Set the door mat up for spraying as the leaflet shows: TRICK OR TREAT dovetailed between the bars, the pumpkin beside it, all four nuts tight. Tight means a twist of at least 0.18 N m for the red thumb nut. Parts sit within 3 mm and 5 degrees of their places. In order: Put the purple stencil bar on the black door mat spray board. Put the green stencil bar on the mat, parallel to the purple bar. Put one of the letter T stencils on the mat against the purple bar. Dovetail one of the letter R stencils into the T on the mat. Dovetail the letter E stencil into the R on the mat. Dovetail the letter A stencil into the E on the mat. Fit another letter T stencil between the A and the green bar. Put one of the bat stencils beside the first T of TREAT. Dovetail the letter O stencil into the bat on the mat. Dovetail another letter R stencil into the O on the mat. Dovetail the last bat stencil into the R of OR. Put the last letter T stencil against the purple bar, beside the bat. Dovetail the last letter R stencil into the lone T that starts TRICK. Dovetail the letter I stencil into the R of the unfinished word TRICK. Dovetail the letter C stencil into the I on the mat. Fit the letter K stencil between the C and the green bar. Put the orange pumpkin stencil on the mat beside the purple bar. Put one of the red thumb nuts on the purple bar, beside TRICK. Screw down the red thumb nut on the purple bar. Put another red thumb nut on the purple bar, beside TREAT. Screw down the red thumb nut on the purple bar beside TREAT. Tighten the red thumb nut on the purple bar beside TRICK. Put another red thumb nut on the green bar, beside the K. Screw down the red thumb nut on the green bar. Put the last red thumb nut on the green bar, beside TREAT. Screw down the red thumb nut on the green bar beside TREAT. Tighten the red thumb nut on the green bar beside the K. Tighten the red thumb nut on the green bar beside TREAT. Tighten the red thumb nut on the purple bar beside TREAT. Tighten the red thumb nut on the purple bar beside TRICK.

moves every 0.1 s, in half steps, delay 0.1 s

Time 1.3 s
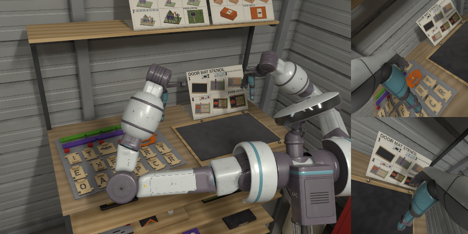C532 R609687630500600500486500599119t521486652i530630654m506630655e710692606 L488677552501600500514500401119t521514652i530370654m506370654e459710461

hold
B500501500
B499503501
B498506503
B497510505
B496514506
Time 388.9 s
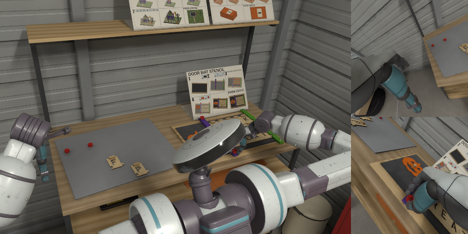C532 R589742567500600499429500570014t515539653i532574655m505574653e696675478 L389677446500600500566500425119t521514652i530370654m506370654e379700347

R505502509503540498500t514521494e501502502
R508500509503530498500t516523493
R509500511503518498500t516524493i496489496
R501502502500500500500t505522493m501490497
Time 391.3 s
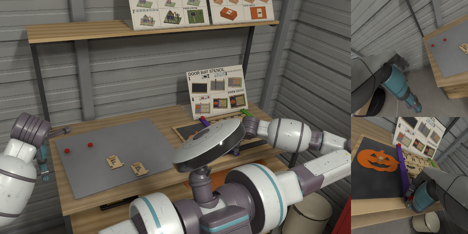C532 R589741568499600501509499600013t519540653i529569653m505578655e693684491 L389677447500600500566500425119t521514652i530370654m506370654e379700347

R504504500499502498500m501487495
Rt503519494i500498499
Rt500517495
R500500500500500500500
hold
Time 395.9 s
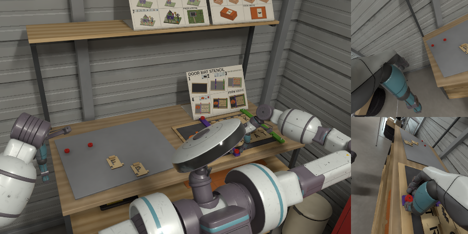C532 R592742568500600501400500502030t520535652i530584654m506587656e693684489 L389677447500600500566500425119t521514652i530370654m506370654e379700347

Rt501498500i500498500m500497498
Rt501497501i500495500m500497499
Ri500492500m500498499
Ri500490500m500498499
Rt501504499i500500499m500497499
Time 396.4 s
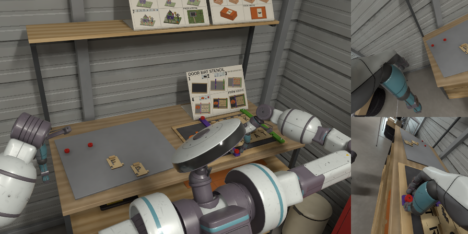C532 R592742568500600501400500502031t521533653i530580654m506588655e693684489 L389677447500600500566500425119t521514652i530370654m506370654e379700347

Rt502513497i500497498m500494498
Rt503522494i500492496m500491497
Rt503524493i500488496m500489497
R502500499500506500500t502523492i500488496m500487496
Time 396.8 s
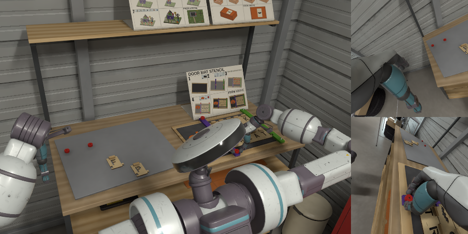C532 R592742568500600501400500502025t521537652i530576653m506588655e693684489 L389677447500600500566500425119t521514652i530370654m506370654e379700347

R500500500500518500500i499488496
R500500500500530500500t503523493m500486496
R501500502500536500500
R502500503499538498500
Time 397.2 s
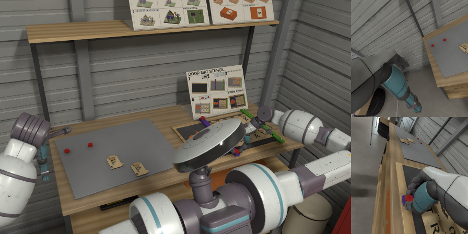C532 R592742567499600501401499513024t518537652i529575653m507590655e694681486 L389677447500600500566500425119t521514652i530370654m506370654e379700347

R502500503501540497500t509524492i500491497m498484495
R503502505502540499500
R504502507502542499500t513525493i500493498
R505502509501542497500t511525493i500492497m496483495
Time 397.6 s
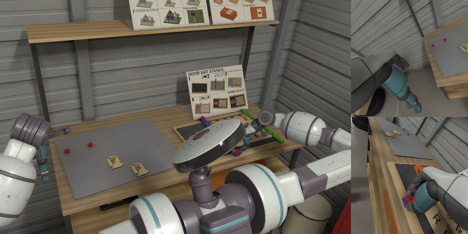C532 R591742567499600500408499539025t512537652i529572652m511593656e695674479 L389677446500600500566500425119t521514652i530370654m506370654e379700347

R505502509502544496500
R502502503500498500500
R503502505500484500500
hold
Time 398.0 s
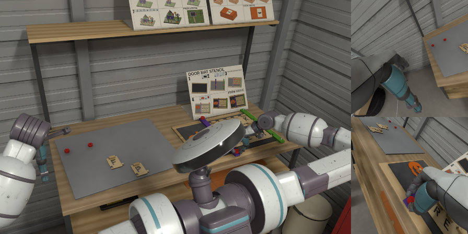C532 R591741566498600500412498548024t508537651i530568651m510594657e695672478 L389677446500600500566500425119t521514652i530370654m506370654e379700347

hold
hold
Rt513525493
R501502502500500500500
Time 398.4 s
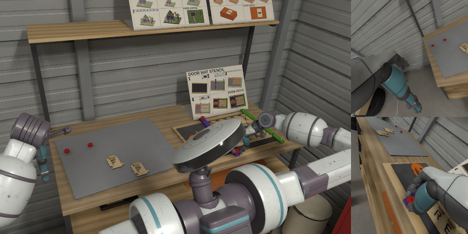C532 R591741566497600499411498545024t509536652i530568651m509594657e695673479 L389677447500600500566500425119t521514652i530370654m506370654e379700347

hold
hold
hold
hold
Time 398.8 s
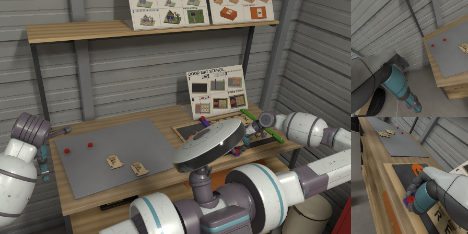C532 R591742566496600499410497543024t509537652i530568651m508593657e695673479 L389677447500600500566500425119t521514652i530370654m506370654e379700347

R500500500500500500500
Rt512525493
hold
hold
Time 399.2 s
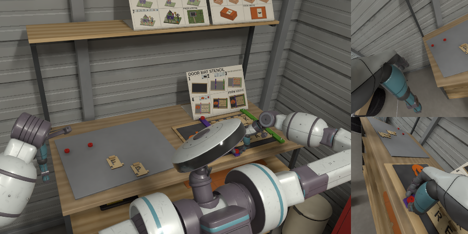C532 R591742566496600499409497541023t509537652i530568651m508594657e695674479 L389677447500600500566500425119t521514652i530370654m506370654e379700347

R500500500500500500500
Rt511524493m499482494
hold
hold
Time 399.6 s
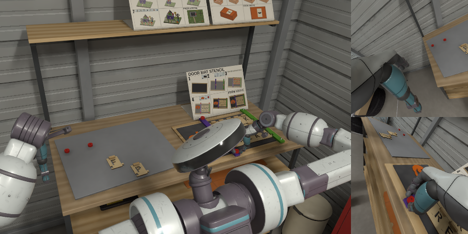C532 R591742566495600498408497540023t509537651i530568651m507594657e695674479 L389677447500600500566500425119t521514652i530370654m506370654e379700347

R498500501501504497500t507517496i500497499m499487496
R499500503501512495500t502505499i500499500m500496499
R499502505501516495500t500499500i500501500m500501500
R500502507502512496500
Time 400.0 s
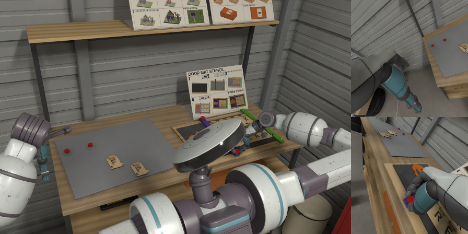C532 R591741566497600499409498542023t508537651i530568651m508594657e695673479 L389677447500600500566500425119t521514652i530370654m506370654e379700347

R501502506t502500500i500502500m499502500
Rt502500500
R502502503500496500500i500502500
R501500502500476500500
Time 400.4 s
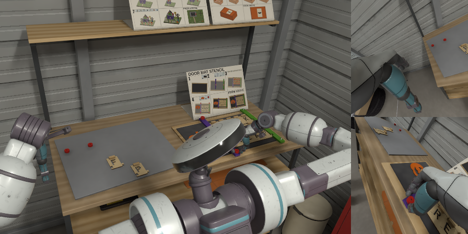C532 R591742566498600499411499546029t508534651i530570651m509597657e695673479 L389677447500600500566500425119t521514652i530370654m506370654e379700347

R501500502500454500500t501501500m499499500
R501502502500444500500
R502502503502446499500i500499500m500499500
R505500509502468496500t500502500m500498500
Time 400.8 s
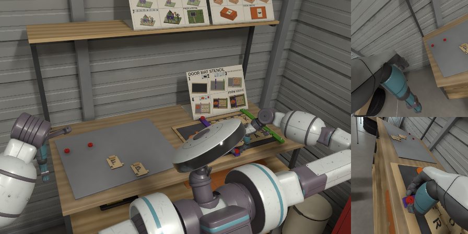C532 R591742567498600500402498519029t509534652i530572651m508596657e695679484 L389677447500600500566500425119t521514652i530370654m506370654e379700347

R507500512503490493500m500497500
R508500509i499497499m500497500
Rt499500500i499495499m500497500
R504504507500500500500i499494498m500497500
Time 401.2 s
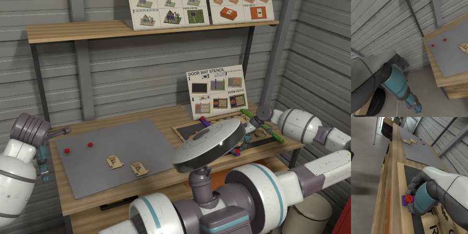C532 R592741568501600501400501505028t510536652i530575652m508593657e693682488 L389677446500600500566500425119t521514652i530370654m506370654e379700347

Ri499492498
Rt500499500i499492497m500498500
R506502506i499491497
R509504506500500500500i499490497
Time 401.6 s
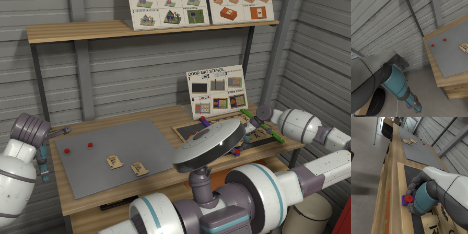C532 R592742568501600501400501505027t509535652i530574652m508590657e693682488 L389677447500600500566500425119t521514652i530370654m506370654e379700347

R509506506500498500500i500490496
R501502502500500500500i500489496
Ri500488496
Ri499489496
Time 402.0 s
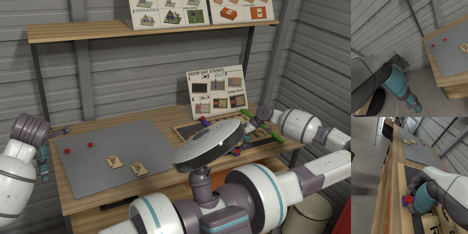C532 R591742567500600501400500505026t509534652i530572652m508589657e693683488 L389677447500600500566500425119t521514652i530370654m506370654e379700347

hold
Ri499489496
hold
Ri500489495
R509500504500498500500
R512500504500496500500t513500501i501502501m498493497
Ri501507503m498490498
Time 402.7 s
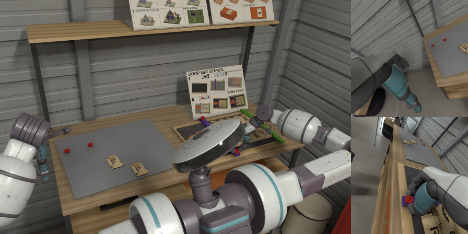C532 R591742567500600501400500504026t509534652i529572651m508589657e693683488 L389677447500600500566500425119t521514652i530370654m506370654e379700347

Rt510500501i500507502m499488498
R507502503500500500500t503504500i500503501m499495498
Rt502514497i500494498m500492496
Rt502523493i500487496m500488495
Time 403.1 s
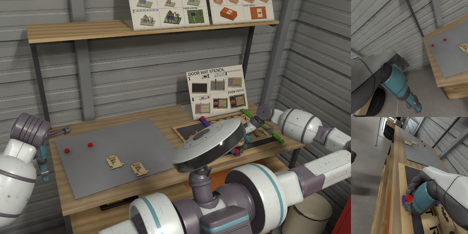C532 R592741567500600501400500502028t521535653i530580654m506587657e693683488 L389677447500600500566500425119t521514652i530370654m506370654e379700347

Rt503524492i500486495m500487495
Rm500485495
Ri499488496
R502500503500514500500
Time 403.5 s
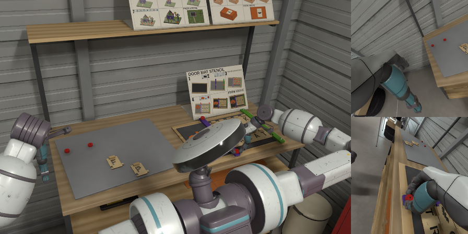C532 R592742567499600501400499502023t522539652i531576653m506589656e694682488 L389677447500600500566500425119t521514652i530370654m506370654e379700347

R502500503500530500500
R502500503499538498500
R503502505501538497500
R504502507502540499500
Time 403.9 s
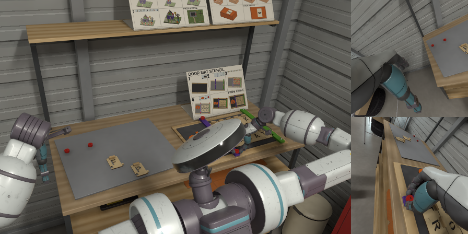C532 R592742567499600500402499520024t517538652i530574653m508591656e694679484 L389677446500600500566500425119t521514652i530370654m506370654e379700347

R504502507502542499500t510523493i500491497
R505502509501542497500
R506502510501542497500t510523493i500491497m496482494
R508502514503544498500
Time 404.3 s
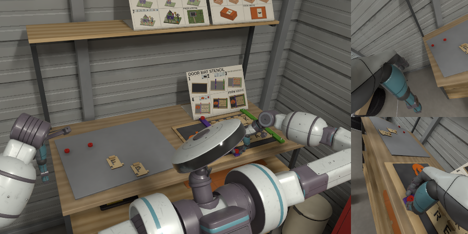C532 R591741566499600499410499544021t520540652i530569651m510593657e695673479 L389677446500600500566500425119t521514652i530370654m506370654e379700347

R502504503500488500500
hold
Ri499500500
Rt499512496i499497499m500494499
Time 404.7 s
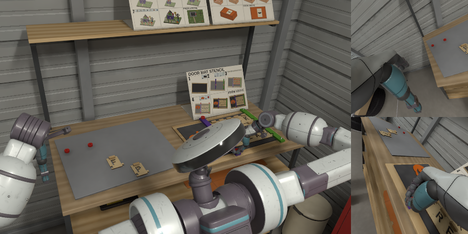C532 R592742566498600499409498541001t526551649i530566650m506578652e695672479 L389677447500600500566500425119t521514652i530370654m506370654e379700347

R501500506t498512496i500495499
Rm500493499
R501502502500500500500t499514495i500493498m500493498
Rt499515495m500492498
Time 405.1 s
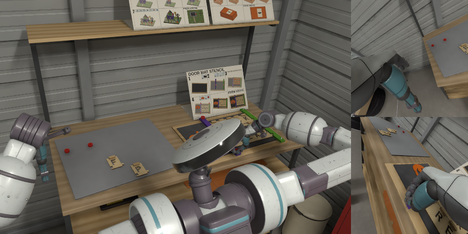C532 R591742566499600499409499542000t525551650i530566651m506577653e695672479 L389677447500600500566500425119t521514652i530370654m506370654e379700347

Ri499492498
Rt499515494
Rt499514494i500493497
R501504506t498505498i500500499m500496499
R502504508t497490502i500512502m500503500
Rt496481503i500517503m500507501
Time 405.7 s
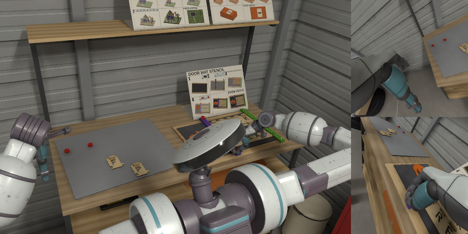C532 R591741566498600500409499541000t525551650i530566652m506577654e695672479 L389677447500600500566500425119t521514652i530370654m506370654e379700347

Rt495480503i500515503m500507501
Rt496483502
Rt498493500m500504501
Rt500501500m500504501
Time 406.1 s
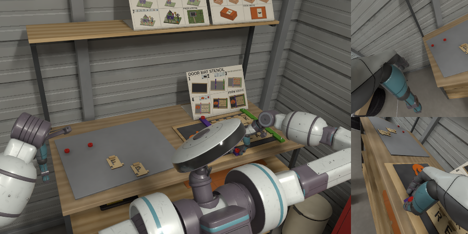C532 R592742566498600500409499542031t521531653i530583655m506581654e695672479 L389677447500600500566500425119t521514652i530370654m506370654e379700347

R500502500500494500500m500504501
R500502500500472500500m500504501
R498502501500454500500
R499502503500446500500
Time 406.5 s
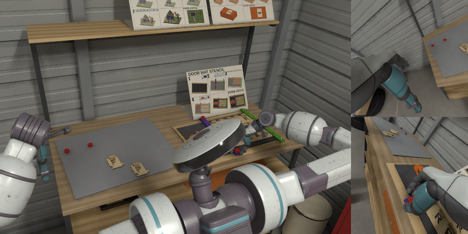C532 R592741566498600500406499533032t521532653i529583655m506584654e695674480 L389677447500600500566500425119t521514652i530370654m506370654e379700347

R502502503500450500500m500501501
R506500510501472497500m500498500
R508500514
R507500507501498497500
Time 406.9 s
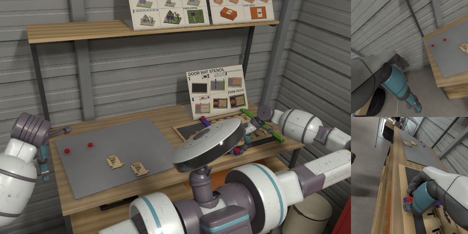C532 R592742567499600500400499502032t522532654i529583655m506586655e693682488 L389677447500600500566500425119t521514652i530370654m506370654e379700347

R502500503
Rm500497499
hold
hold
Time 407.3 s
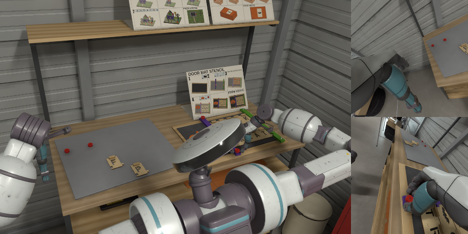C532 R593742568500600501400500501032t521532653i529583655m506586655e693682489 L389677447500600500566500425119t521514652i530370654m506370654e379700347

R504502502m499496499
R507504503m499496498
R500500500m499495498
Rm500494498
Rm500494498
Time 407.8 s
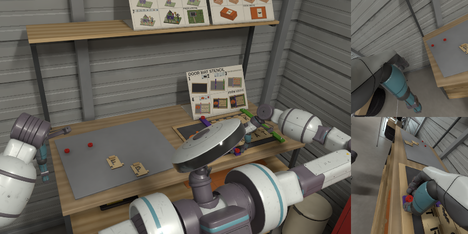C532 R593742568500600501400500501032t521532653i529583655m505586655e693682489 L389677447500600500566500425119t521514652i530370654m506370654e379700347

Rm500494498
hold
Rm500493498
hold
R507500503502502499500
R510498505502504499500t500502500i500498500m501496499
Rt500506500i500494500m500498499
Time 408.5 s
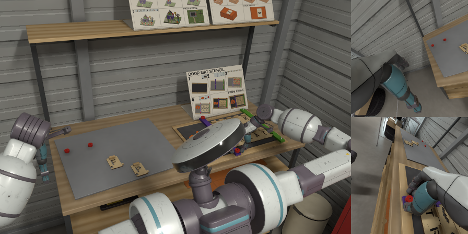C532 R593742568500600501400500501032t521532653i529583655m506586655e693682489 L389677447500600500566500425119t521514652i530370654m506370654e379700347

Rt500509500m500497499
Rt500505500i500494500m499497499
Rt500500499i500494500m499497499
R504502502t500505498i500496498m500495498
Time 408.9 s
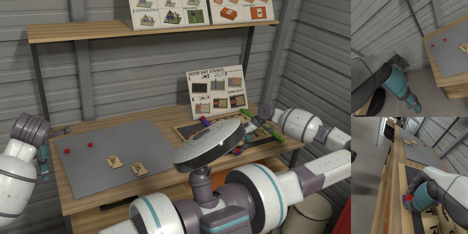C532 R594742569500600501400500502026t521538654i529578655m506589656e693682488 L389677447500600500566500425119t521514652i530370654m506370654e379700347

Rt501515495i500490496m500492497
Rt502525492i500484494m500489496
R504500502500502500500t503527491i500483494m500487496
R502500503500514500500t503525492
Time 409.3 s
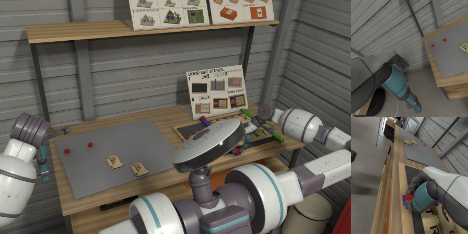C532 R594742569500600501400500502023t521540652i530576654m506589655e693682488 L389677447500600500566500425119t521514652i530370654m506370654e379700347

R502500503500528500500m500486496
R502500503502536499500
R503500505502538499500t506525491m499484495
R504502507502532499500t508526491i499488496
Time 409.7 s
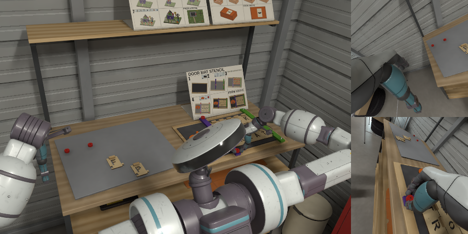C532 R593742568499600501402499520023t517539653i531573653m508591656e694678484 L389677446500600500566500425119t521514652i530370654m506370654e379700347

R502502503500498500500t511526491m498484495
R502502503
R500502504t513527491i499491496m498482494
hold
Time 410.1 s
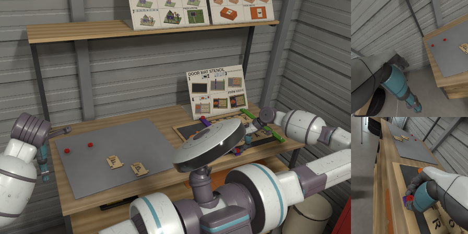C532 R593742568498600501402498520022t517539653i531571653m508591656e695677483 L389677447500600500566500425119t521514652i530370654m506370654e379700347

hold
R500500500500500500500
Rt513527491i499491497
hold
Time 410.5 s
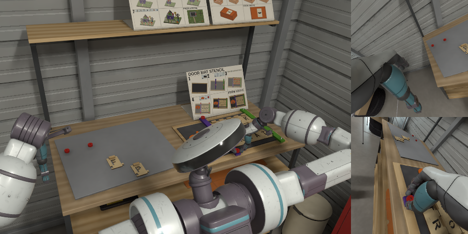C532 R593742568498600501402498518022t517539653i530571653m507591656e695677483 L389677447500600500566500425119t521514652i530370654m506370654e379700347

R498500501
Rt513526491i499491497m499485495
Rt507513497i499496499m499492498
R499500503501508497500t499500500i501500500m500501500
Rt500499500i500501500
Rm500501500
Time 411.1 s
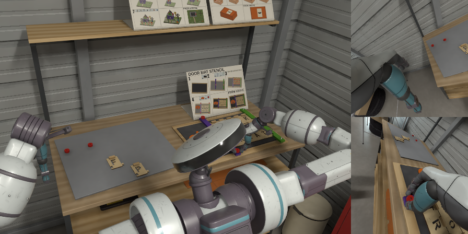C532 R593742568499600500402499519024t516538653i530572654m507591656e694677483 L389677447500600500566500425119t521514652i530370654m506370654e379700347

Rt501500500i500501500m500501500
Rt501499500i500502500m500502500
Ri500503500m500502500
Rt502499500
